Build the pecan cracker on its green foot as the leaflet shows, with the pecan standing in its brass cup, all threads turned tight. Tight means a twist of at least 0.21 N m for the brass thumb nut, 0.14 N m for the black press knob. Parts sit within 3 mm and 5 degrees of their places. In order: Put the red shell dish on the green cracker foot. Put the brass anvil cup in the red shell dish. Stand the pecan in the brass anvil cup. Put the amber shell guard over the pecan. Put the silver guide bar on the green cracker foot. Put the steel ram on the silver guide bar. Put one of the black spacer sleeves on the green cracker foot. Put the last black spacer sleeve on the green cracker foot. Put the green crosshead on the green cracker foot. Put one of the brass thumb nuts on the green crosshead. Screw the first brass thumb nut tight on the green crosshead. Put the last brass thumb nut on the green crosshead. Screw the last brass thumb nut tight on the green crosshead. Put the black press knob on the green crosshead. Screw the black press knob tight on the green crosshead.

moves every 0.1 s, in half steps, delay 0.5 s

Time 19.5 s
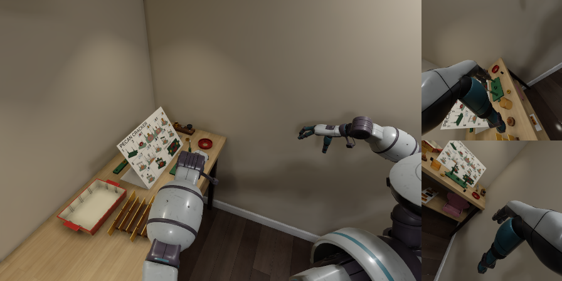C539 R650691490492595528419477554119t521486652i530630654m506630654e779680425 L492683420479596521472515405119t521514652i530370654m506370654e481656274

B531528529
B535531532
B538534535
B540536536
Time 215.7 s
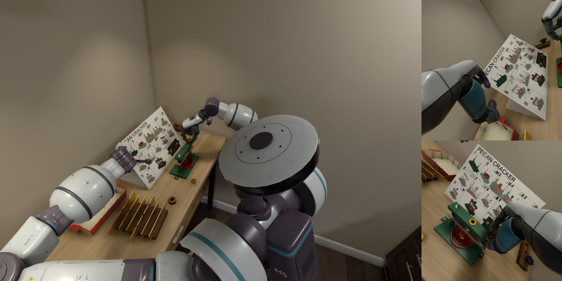C539 R481713516499600500401499511010t518537654i525580655m509555588e614690495 L410696445481594527532533411023t524472633i525411636m509446593e390651297

Rt484509500i516491500
Rt489510499i510490499
Rt500511499i502489498
Rt509514499i495487497
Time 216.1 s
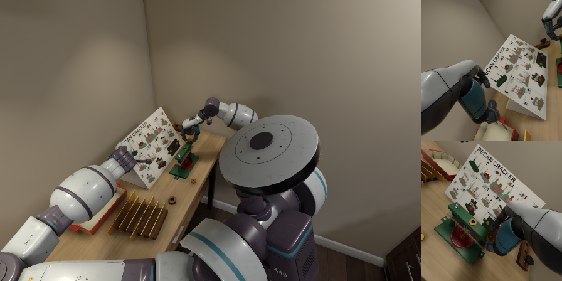C539 R481713516500600500401500511016t521534653i524585655m509555588e614690495 L410695445481594527532533411023t524472633i525411636m509446593e390651297

Rt512514499i492486496
Rt513509500i494491498
Rt513509499i494492497
R500502500t514509498i494491496
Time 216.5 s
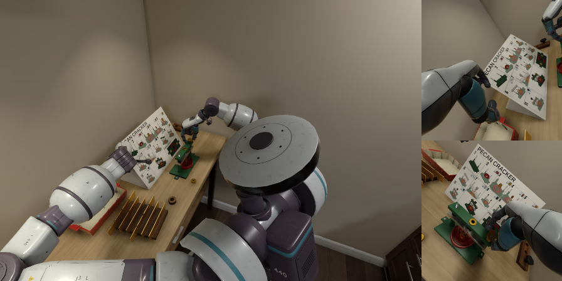C539 R481713516500600500401500511005t503541653i541577655m509555588e614690495 L410695445481594527532533411023t524472633i525411636m509446593e390651297

Rt514510497i493491495
Rt514511496i493490495
Rt515512496i493489496
Rt514514496i494488496
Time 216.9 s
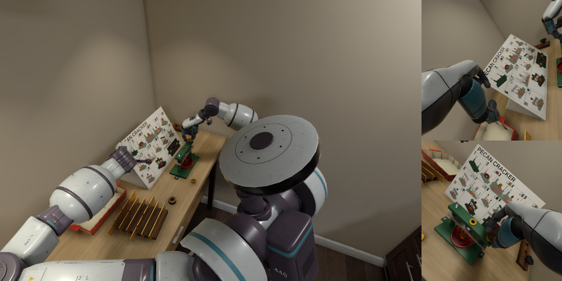C539 R481713516499600500401500511000t505545653i538573654m509555588e614690495 L410695445481594527532533411023t524472633i525411636m509446593e390651297

Rt513515496i495487496
Rt511516495
Rt504499499i498502500
Rt501496499i500505500
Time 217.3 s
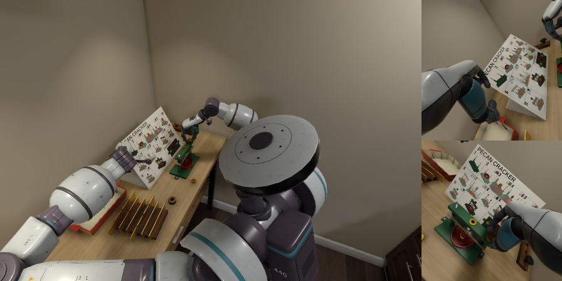C539 R481713516499600500401500511005t511540653i532577654m509555588e614690495 L410696445481594527532533411023t524472633i525411636m509446593e390651297

Rt499496500
Rt494498500i506502500
Rt487502500i512498500
Rt483508500i516493500
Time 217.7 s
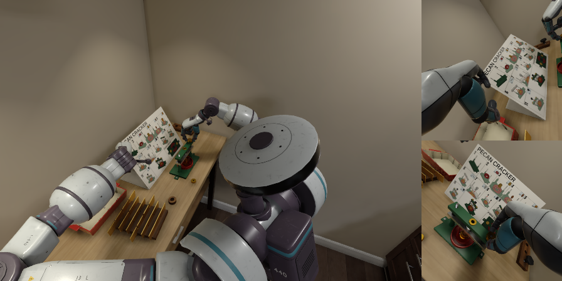C539 R481713516499600500401499511010t520538654i524580655m509555588e614690495 L410696445481594527532533411023t524472633i525411636m509446593e390651297

Rt485510500i513491500
Rt495511500i505490499
Rt506513499i497488497
Rt513515498i493486496
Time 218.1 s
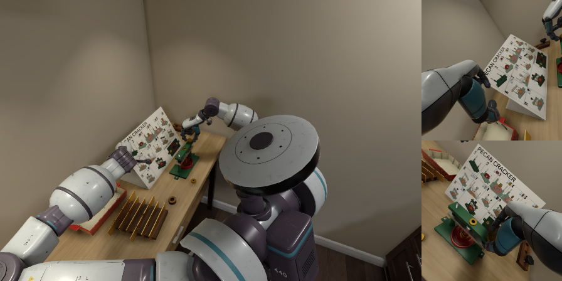C539 R481713516500600500401500511016t520534653i525585655m509555588e614690495 L410695445481594527532533411023t524472633i525411636m509446593e390651297

Rt514509499i494490497
Ri494491497
Rt514508499i494491497
Rt513509498i493491496
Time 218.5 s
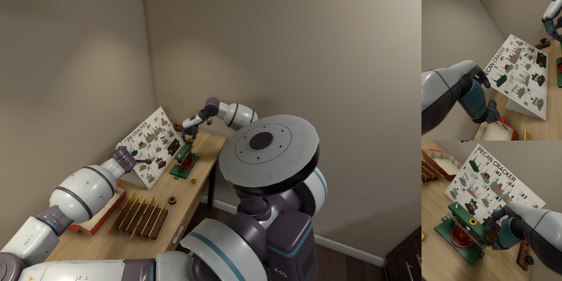C539 R481713516500600500401500511003t501542653i542576655m509555588e614690495 L410695445481594527532533411023t524472633i525411636m509446593e390651297

Rt514511497i493491496
Rt515512496i493490495
Rt515513495i494489495
Rt514514495i495488496
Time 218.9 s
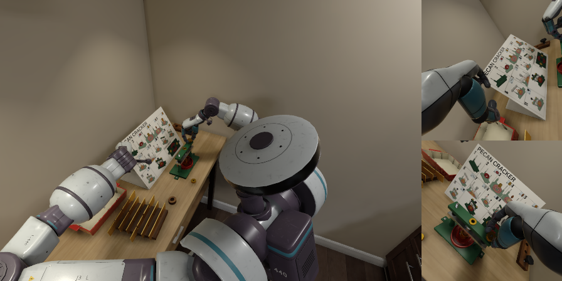C539 R481713516499600500401499511000t506544653i538573654m509555588e614690495 L410695445481594527532533411023t524472633i525411636m509446593e390651297

Ri496487496
Rt504500500i496501500
Rt501497500i498503500
Rt500496500i500505500
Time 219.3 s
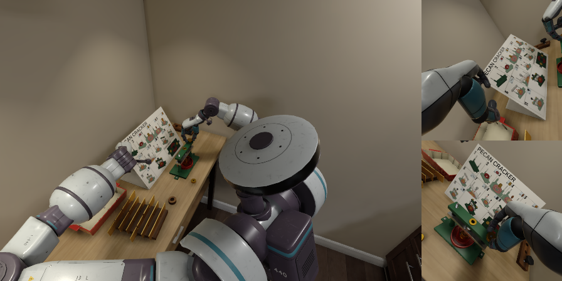C539 R481713516499600500401499511006t512540654i531578655m509555588e614690495 L410696445481594527532533411023t524472633i525411636m509446593e390651297

Rt497497500i504503500
Rt490500500i510500500
Rt484506500i515494500
Rt484510500i515491500
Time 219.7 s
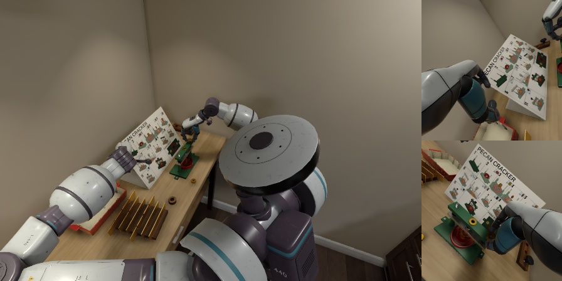C539 R481713516499600500401499511010t521537653i524581655m509555588e614690495 L410696445481594527532533411023t524472633i525411636m509446593e390651297

Rt491510499i508491499
Rt502512499i500489498
Rt510514499i493486497
Rt512514498i492486496
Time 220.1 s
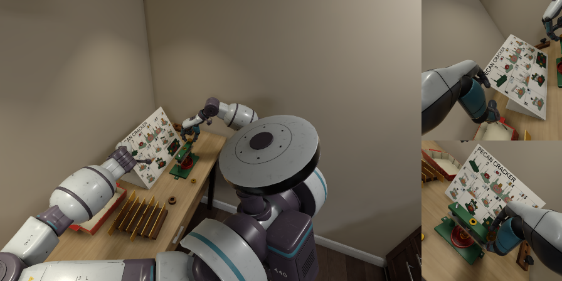C539 R481713516500600500401500511016t517534654i528585655m509555588e614690495 L410695445481594527532533411023t524472633i525411636m509446593e390651297

Rt513509499i494491497
Rt514508499i495491497
Rt514509498i494492496
Rt514510497i493491495
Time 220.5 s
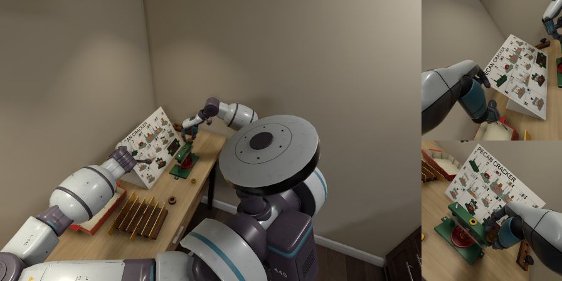C539 R481713516500600500401500511000t503544653i541574654m509555588e614690495 L410695445481594527532533411023t524472633i525411636m509446593e390651297

Rt515511496i493490495
Rt514512496i493489496
R500500500t514514496i494488496
Rt512515495i495487496
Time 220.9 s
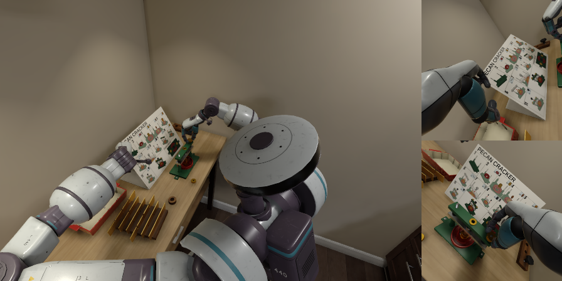C539 R481713516499600500401499511000t506544653i537573655m509555588e614690495 L410695445481594527532533411023t524472633i525411636m509446593e390651297

Rt511516495
Rt503499499i498503500
Rt500496500i499505500
Rt498496500i502505500
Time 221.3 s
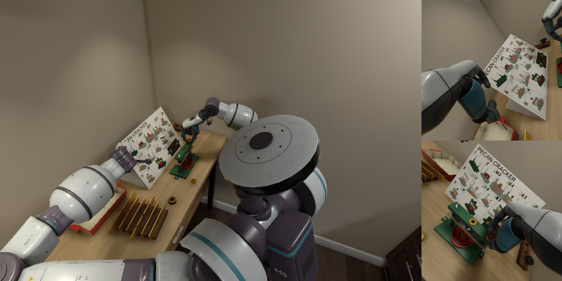C539 R481713516499600500401499511007t514539653i530578654m509555588e614690495 L410696445481594527532533411023t524472633i525411636m509446593e390651297

Rt492499500i507502500
Rt486504500i514497500
Rt483508500i516492500
Rt487510500i511490500
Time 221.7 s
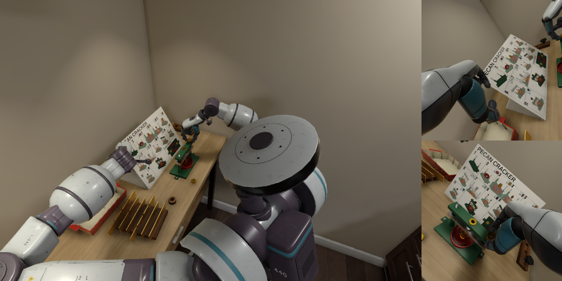C539 R481713516499600500401499511011t522537653i523581655m509555588e614690495 L410696445481594527532533411023t524472633i525411636m509446593e390651297

Rt497511499i503490499
Rt507513499i495487497
Rt512514499i492486496
Rt513509500i494491497
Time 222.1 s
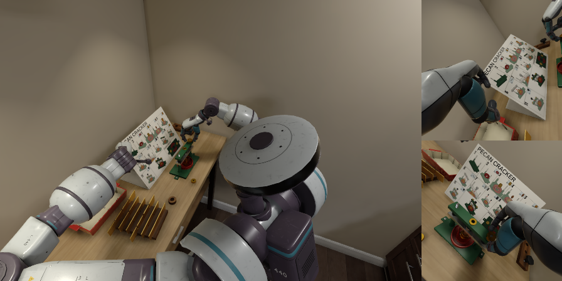C539 R481713516500600500401500511015t514535653i531585655m509555588e614690495 L410695445481594527532533411023t524472633i525411636m509446593e390651297

Rt514508499
Rt514509498i495491496
Rt514509497i494491496
Rt514510497i493490496
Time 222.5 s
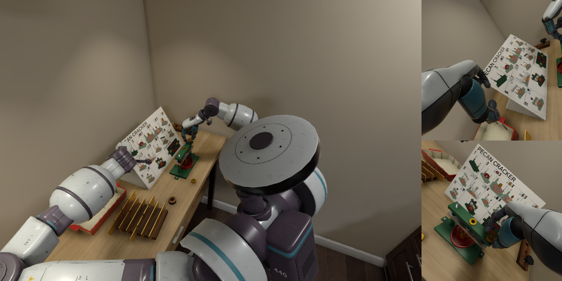C539 R481713516500600500401500511000t504546653i540573654m509555588e614690495 L410695445481594527532533411023t524472633i525411636m509446593e390651297

Rt514512496i492489495
R500500498t514513496i493489496
Rt513515495i494488495
Rt512516495i497487496
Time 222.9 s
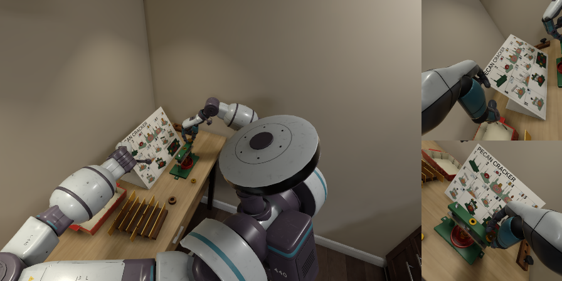C539 R481713516500600500401500511001t508543654i537575655m509555588e614690495 L410696445481594527532533411023t524472633i525411636m509446593e390651297

Rt504499500i497502500
Rt501496500i499504500
Ri500505500
Rt496498500i505502500
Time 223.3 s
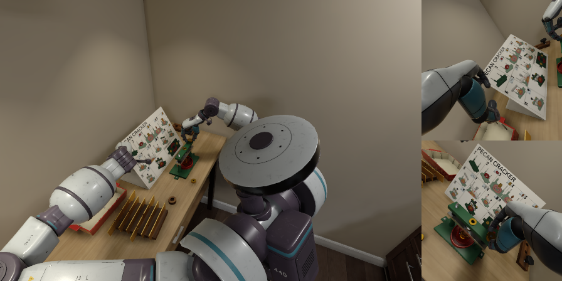C539 R481713516499600500401499511008t514538654i528579655m509555588e614690495 L410696445481594527532533411023t524472633i525411636m509446593e390651297

Rt489502500i511499500
Rt484506500i516493500
Rt484509499i514491499
Rt493510499i507491499
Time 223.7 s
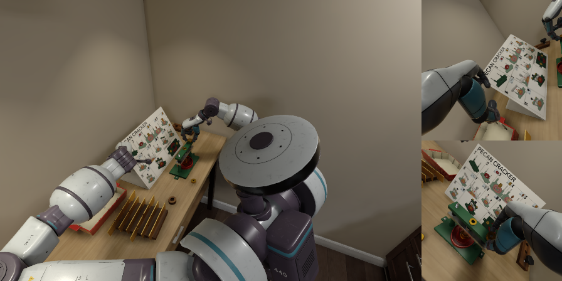C539 R481713516499600500401499511013t520536654i523583655m509555588e614690495 L410695445481594527532533411023t524472633i525411636m509446593e390651297

Rt503512499i498489498
Rt511514499i493486497
Rt514510500
Ri495491497
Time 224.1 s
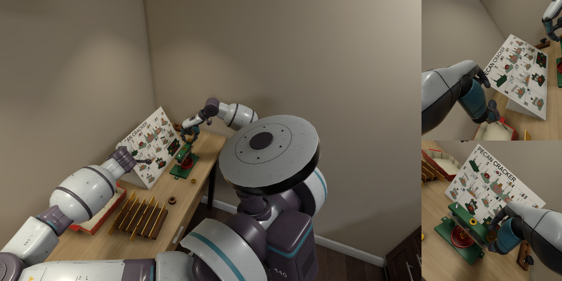C539 R481713516500600500401500511013t510536654i534583655m509555588e614690495 L410695445481594527532533411023t524472633i525411636m509446593e390651297

Rt513509499i494492497
Rt514509498
Rt515510497i493491496
Rt515511496i493490495
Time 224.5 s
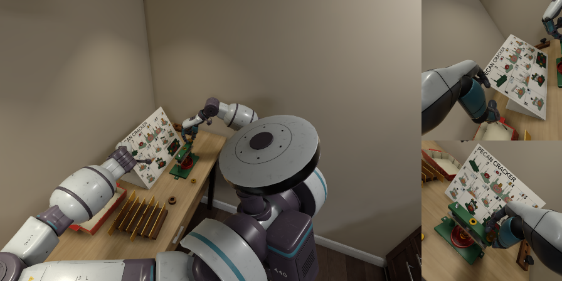C539 R481713516500600500401500511000t504545653i539572654m509555588e614690495 L410695445481594527532533411023t524472633i525411636m509446593e390651297

Rt515513495i493489495
Rt514514495i494488495
Ri495487496
Rt505500500i496501500
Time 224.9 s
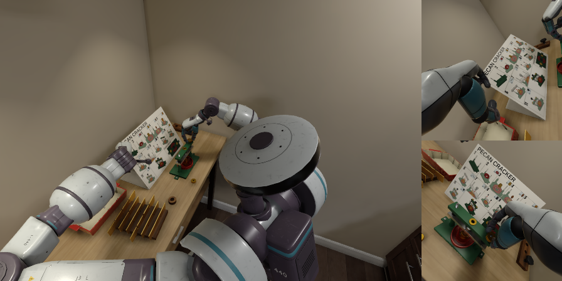C539 R481713516499600500401499511002t508542654i536575655m509555588e614690495 L410696445481594527532533411023t524472633i525411636m509446593e390651297

Rt502498500i498503500
Rt501496500i500505500
Rt498497500i502503500
Rt491500500i508501500
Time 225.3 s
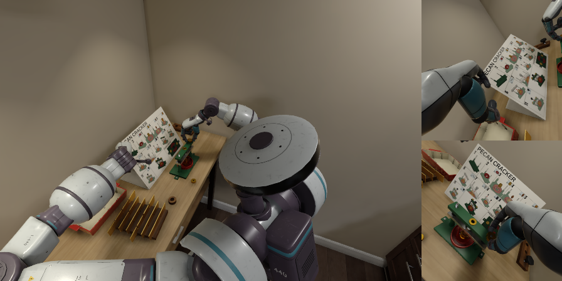C539 R481713516499600500401499511009t517538653i528579654m509555588e614690495 L410696445481594527532532411023t524472633i525411636m509446593e390651297

Rt485505500i514496500
Rt484509500i516492500
Rt489510499i510491499
Rt500511499i502489499
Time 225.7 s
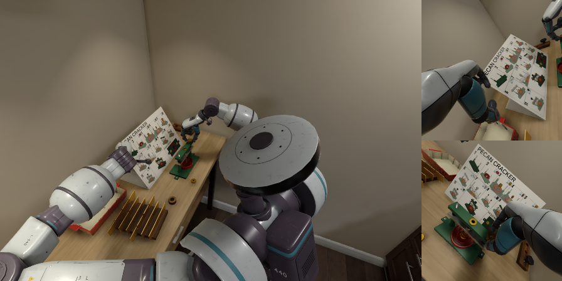C539 R481713516499600500401499511014t521535654i523583655m509555588e614690495 L410695445481594527532533411023t524472633i525411636m509446593e390651297

Rt509514498i495487497
Rt512514498i492486496
Rt513509500i494491497
Rt513508500i494491497
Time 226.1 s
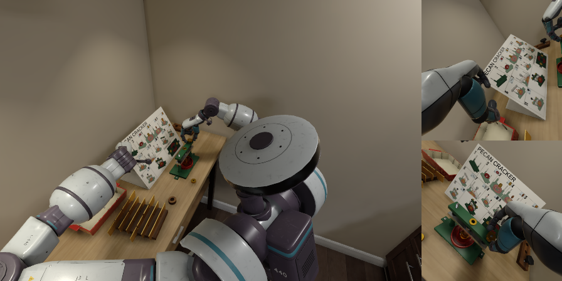C539 R481713516500600500401500511010t506537654i537581655m509555588e614690495 L410695445481594527532533411023t524472633i525411636m509446593e390651297

Rt514509499i494491497
Rt514510497i493491496
R500502500t515511496i493491495
Rt515512495i493490495
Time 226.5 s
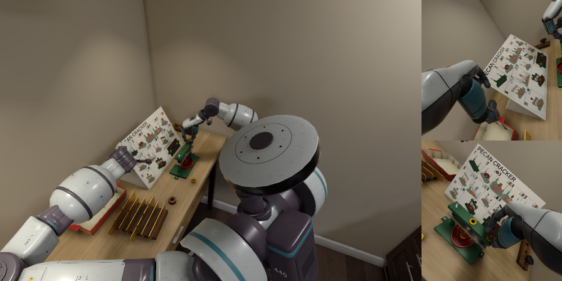C539 R481713516500600500401500511000t504546653i539572654m509555588e614690495 L410695445481594527532533411023t524472633i525411636m509446593e390651297

Rt514514495i494488495
Rt512515495i495487496
Rt511516495
Rt503499500i498502500
